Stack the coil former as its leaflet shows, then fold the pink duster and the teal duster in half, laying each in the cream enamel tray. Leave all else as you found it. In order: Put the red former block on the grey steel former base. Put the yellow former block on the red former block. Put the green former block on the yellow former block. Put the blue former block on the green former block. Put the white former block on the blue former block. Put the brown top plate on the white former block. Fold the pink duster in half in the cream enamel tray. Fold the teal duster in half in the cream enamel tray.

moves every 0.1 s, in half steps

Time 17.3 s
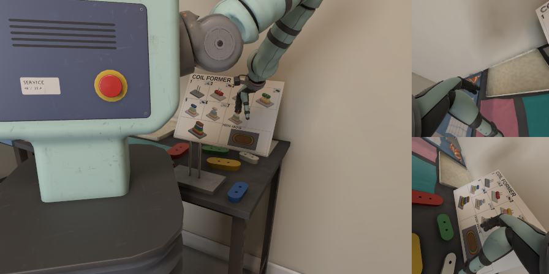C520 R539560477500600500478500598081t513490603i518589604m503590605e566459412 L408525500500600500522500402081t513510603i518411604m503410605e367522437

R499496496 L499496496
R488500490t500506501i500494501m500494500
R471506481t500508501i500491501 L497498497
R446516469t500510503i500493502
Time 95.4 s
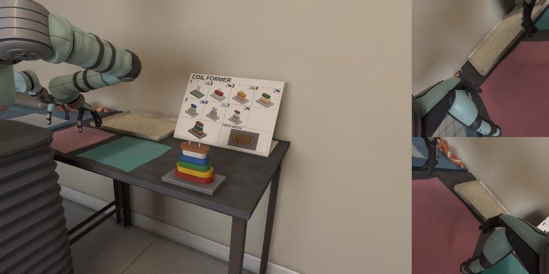C520 R390587509500600501547499589070t512498604i518581605m503580605e445521460 L348588531500600500453500412070t513503605i518420606m504420606e263538497

R500508497500502500500 L503506497
R501520499 L503518497
R501532499 L501532499
R500540497 L503540500
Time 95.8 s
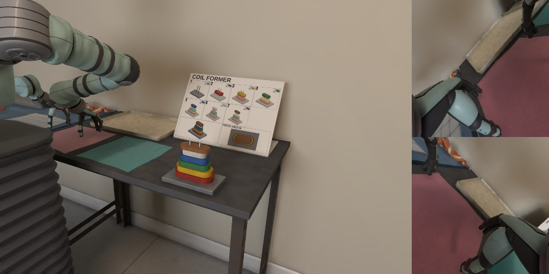C520 R390593509500600500547499588070t512498604i518581605m503580605e444524459 L348594531500600500453500412070t513503605i518420606m504420606e264541496

R502538496500502500500 L501538499
R503530497 L501530499
R501520499e492506500 L502518496
R500508497 L500508497
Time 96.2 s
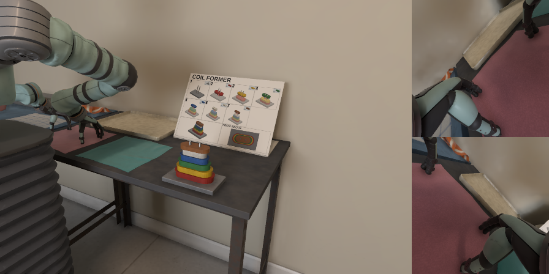C520 R390600509501600500548499588069t512498604i518581605m503580605e442528458 L348600531500600500453500412070t513503605i518420606m504420606e265544494

R500500497
hold
Rm501500500 Lt500497500m500501500
Lt500493501i500503500m500503500
Rt500504500i500497500m501497500 Lt500488501i500507501m500505500
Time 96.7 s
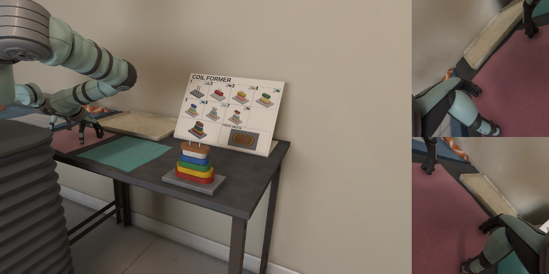C520 R390600509501600501548499588070t512498604i518581605m503581605e442528458 L348600531500600501453501412068t513501605i518420606m504420605e265544494

Rt500506500i500495500m500494500 Lt501480501i499512501m500508500
Rt500506500 Lt501476499i499514500m500510500
Rt500506500i500495500 Lt501478498i499512499m500508499
Rt500506500i500495500m500494500 Lt501481497i500510499m500506499
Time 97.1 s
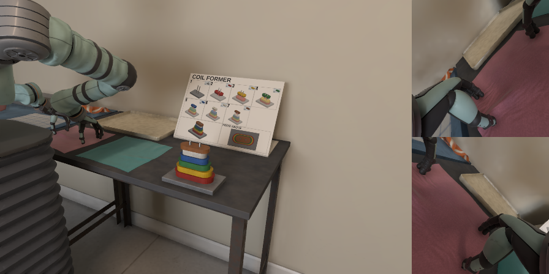C520 R390600509501600501548499588061t512503604i518576605m503577605e442528458 L348600531500600500453500412041t513485606i517434606m504429605e265544494

Rt500506500i500495500 Lt502475492i500517495m500516497
Rt500506500i500495500 Li500516496m500516498
Rt500506500i500495500m500495500 Lt501485495i500515496m500514499
Rt500506500i500495500 Li500508498m500509499
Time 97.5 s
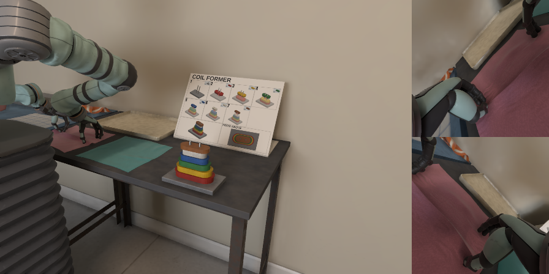C520 R390600509501600500548499588054t512507604i518571605m503574605e442528458 L348600531500600500453500412001t515462599i517451602m504445603e265544494

Ri500495500m500495500 Lt500495499i500506499m500507500
Rt500506500i500495500m500495500 Lt498512505i501496503m500499502
Ri500495500m500495500 Lt498509505i501496503m500500502
Ri500495500m500495500 Lt499507504i501498502m500501502
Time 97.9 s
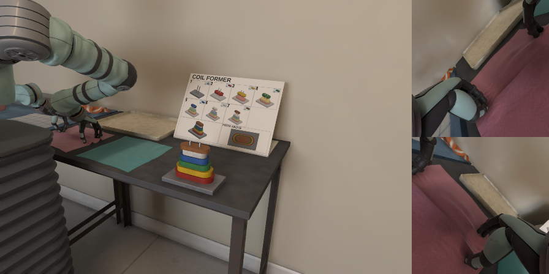C520 R390600509500600500548499588046t512510604i518568605m503570605e442528458 L348600531500600500453500412005t513467602i518450604m504448604e265544494

R500498497t500505500i500495500m500495500 Lt500501502i500502501m500503501
Ri500495500m500495500 Lt500499502i500503501m500504501
Rt500504500i500495500m500496500 Li500504500m500505500
Rt500504500i500495500m500496500 Lt500497501i500506500m500506500
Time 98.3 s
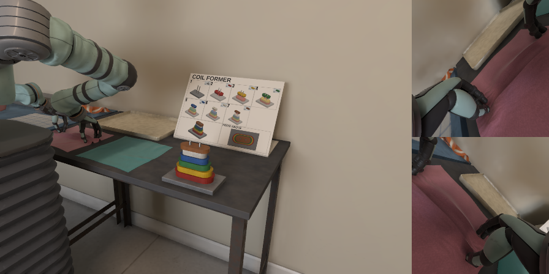C520 R390600509500600500548499588038t512514604i518565606m503564605e442528458 L348600531500600500453501412002t513467605i518452606m504452606e265544494

R501498499t500504500i500494500m500496500 Lt500495500i500506500m500506500
Rt500504500m500496500 Lt500494500i500506500m500506500
Rt500504500i500494499m500496500 L499502499t500494499i500507498m500506499
R500500497t500504500i500494499m500496500 L499504499t500493499i499504499m500502499
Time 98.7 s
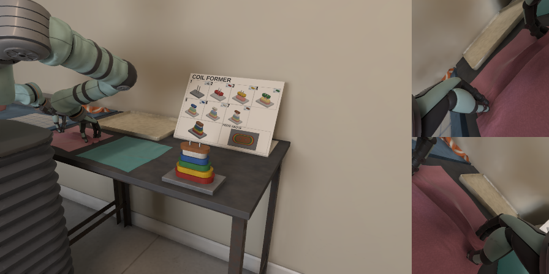C520 R390600509500600501548499588030t512517604i518560606m503560605e442528458 L348600531500600500453500412000t513465606i518457606m504458606e265544494

R500500497500498500500t500504500i500494500m500496500 Lt501484494i498511495m500505497
R501500499t500504500m500496500 Lt502475490i497517493m501508496
Rt500504500i500496500m500496500 L500504500t503471487i498520491m501509496
Rt500505500i500494500m500496500 Lm500508496
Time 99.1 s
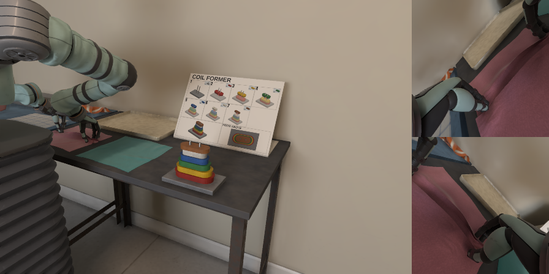C520 R390600509500600501547499588023t512520605i518555606m503555605e442528458 L348600531500600500453500412000t513463605i518459605m505461605e265544494

Rt500506500i500494500m500496501
Ri500494500m500496501 Lt503472487
Rt500506500i500492499m500495500
Rt500506500i500496499m500494500
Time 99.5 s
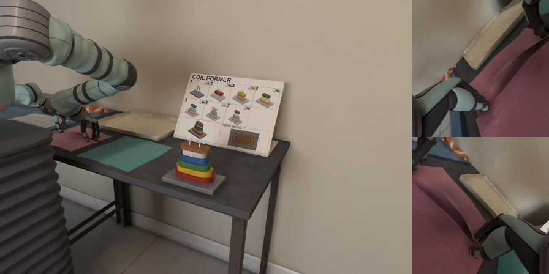C520 R391600509500600501547499588014t513525605i518552606m503551606e442528458 L348600531500600500453500412000t513463605i518459605m506462604e265544494

Rt500506500m500494499
Rt500506500i499498499m500494500
Rt500507499m500498499
Rt500508499
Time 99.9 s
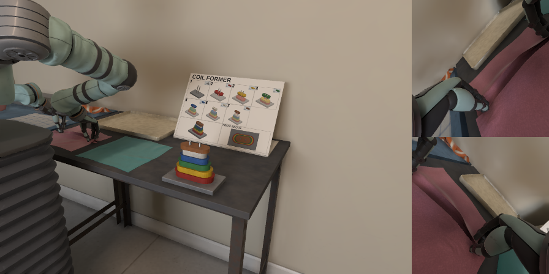C520 R390600509501600501547499588007t512529605i518549605m503547606e442528458 L348600531500600500453500412000t513463605i518459605m506462604e265544494

hold
Rt501512496i500494498m501494498
Rt502520492i499488496m501491497
Rt503527487i499484493m501488495
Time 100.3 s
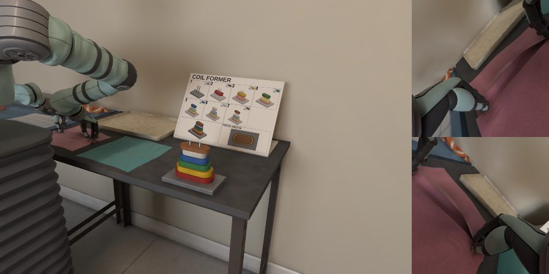C520 R390600509500600500547499588001t512533605i518547605m504547606e442528458 L348600531500600500453500412000t513463605i518459605m506462604e265544494

hold
R500496497t504522489 L499498499
R500486497 L499490499
R500474497t503521490 L501476499
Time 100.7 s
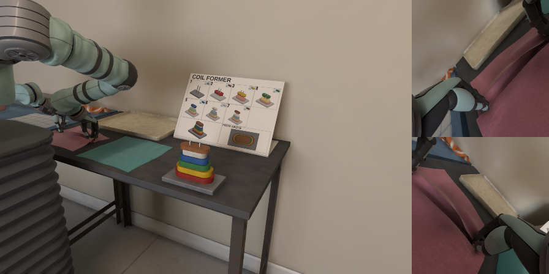C520 R390599509500600500547499588000t512536603i517545604m504544605e442527458 L348599531500600500453500412000t513463605i518459605m506462604e265544494

R500464497 L502464496
R500466497 L500466497
R500474497 L500472497
R501484499 L501484499
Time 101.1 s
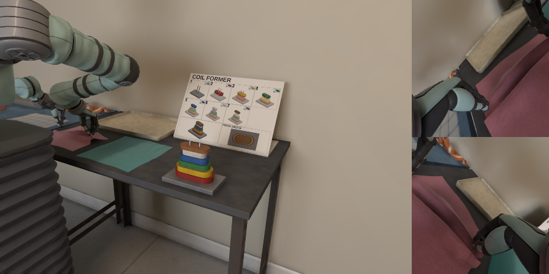C520 R390592509501600501547499588000t512536604i517545604m504544605e444524459 L348593531500600500453501412000t513463605i518458605m506462604e264541495

Lt500500499i499500500m498496501
R500498497 Li499500500
Li500501500
Lt500496498i500503499m499499500
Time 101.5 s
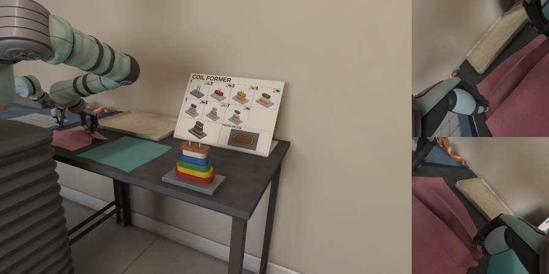C520 R390592509500600500547499588000t512536604i517545604m504544605e444524459 L348592531500600500453500412000t513465605i517457606m504460605e264541495

Lt500497499i501502499m499499500
Lt500496499i500503499
R500498497 Lm499500500
Lt500496498m500501500
Lt500497499m501500500
Lm501500500
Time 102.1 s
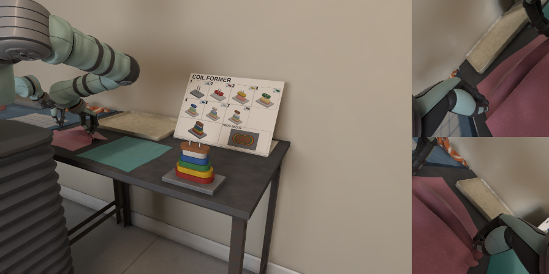C520 R390592509500600500547499588000t512536604i517545604m504544605e444524459 L348592531500600500453500412000t512464604i518457606m503460605e264541495

Lt500496499
hold
hold
Lt500497498
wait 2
L500496497t500495499
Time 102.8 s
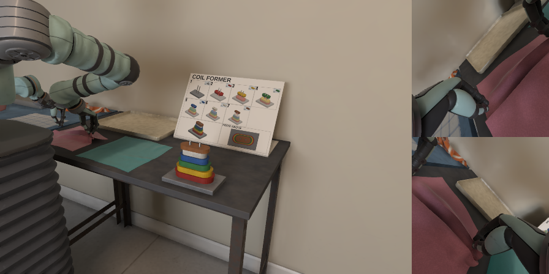C520 R390592509500600500547499588000t512536604i517545604m504544605e444524459 L348592531500600500453500412000t512465604i518457606m504459605e264541495

R500502497t503518491i500490495m500493496 L502494496t500497499i500502499m500499500
R501506499t501506497i500497498m500500498 L503490494t500500499i500499500m500498501
R501506499t500494501i501505501m500506500 L504488493t500508500i501490501m500490501
R500504497t500490501i501507501m500508500 L504488493t500504500i500496500m500495501
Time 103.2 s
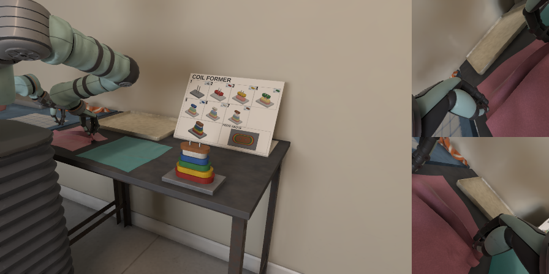C520 R390594509500600500547500588000t512534603i517547604m503547604e444525459 L349591530500600500453501412001t512467604i519453606m504454605e264541495

R500498497t501489501i501508501m500509501 L503488494t500508500i500492499m500492500
R501488499t500493501i500505501m500505501 L503490494t500503500i499498499m500498500
R503478500i500501500m500502500 L504490493t500507500i500493500m500493500
R504470499 L504490493t500503500i499498500m500497500
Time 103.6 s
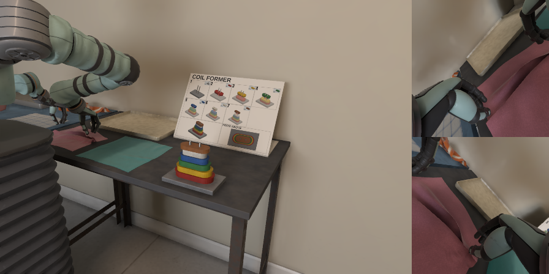C520 R390591509500600500547499588015t512525605i518553605m503553605e444524459 L349589529500600500453500412013t512473604i518447605m504449605e265541496

R507468504t500501500i500499500e507476504 L503490494t500507501i500493500m500492500
R514472514t500501500 L502492496t501502501i500498500m500497500
R519482523 L502494496t501507500i500493500m500493500
R522492526 Lt500511500i500490500m500489500
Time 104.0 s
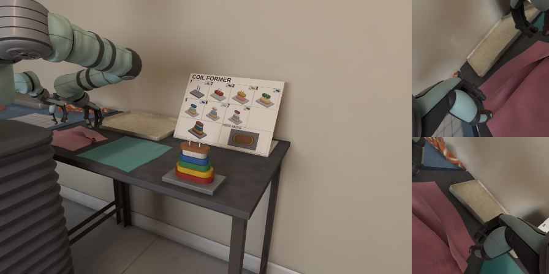C520 R394587513500600500547500588014t512526605i518553605m503553605e446520460 L350588529500600500453500412024t513479605i518442605m504442605e265541496

R515496516 Lt500514500i500487500m500487500
L500496497
Lt500506500
L500496497
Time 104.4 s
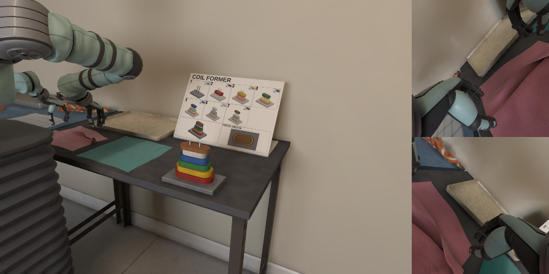C520 R395587515500600500547499588014t512526605i518553605m503553605e446519459 L350588529500600500453500412047t513491605i518431605m504431605e265540496

hold
R501502501t500502500i500498500m500498501
R503512509t501508498i500496499m500499500
R503524511t500503500i500498500m500498500
R504538513499500501500t500504499i500497499m500498499
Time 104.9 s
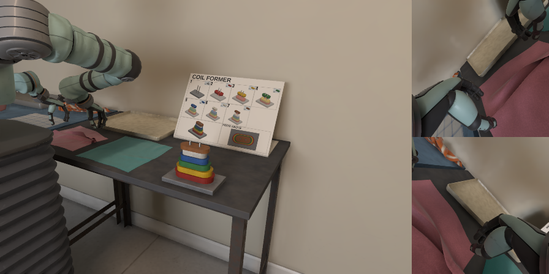C520 R395590517501600500547500588008t513531604i518550605m503552605e445521459 L350588529500600500453500412048t512491605i518431605m504431605e265540496

R504544510t501509497i499494498m500496499
R503540503t500501500i500499500m500499500
R501530499t500505498i500497499m500498499
R501516499t499494502i500503502m500500501
